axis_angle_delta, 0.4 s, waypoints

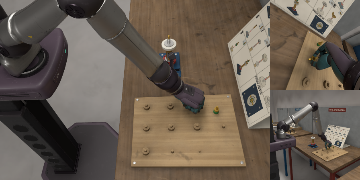R 605 -47 877, 0 0 -100, 98 -19 0, 7, tips 15 31 124, 16 62 125, 6 44 72, -10 40 64, -21 39 57. Base. Camera 519 -558 1689, -13 59 -80, 99 5 -13

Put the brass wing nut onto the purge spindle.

position: 0.0 0.0 0.4; rotation: -0.17 0.60 0.78 0.6; gripper: 0.0; thumb: 0.2 1.4 -0.4; index: 0.2 -1.2 -0.4; middle: 0.0 0.0 -0.5; ring: 0.0 0.0 -0.5; little: 0.1 0.1 -0.3
base: 0.0 0.0 0.0
